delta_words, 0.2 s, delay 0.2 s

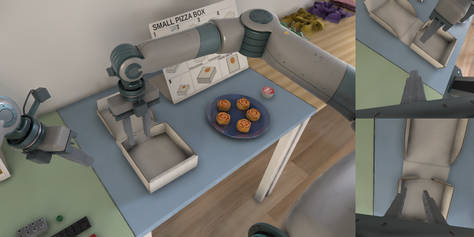R -109 601 521, 0 100 0, 82 0 57, 44. L -224 558 398, 39 88 27, 92 -33 -22, 0. Base. Camera 1421, 1 71 71, 100 -1 0

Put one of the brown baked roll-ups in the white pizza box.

R right 76 down 3 away 55 tipaway 0 open 15 L right 0 open 1 B500500500
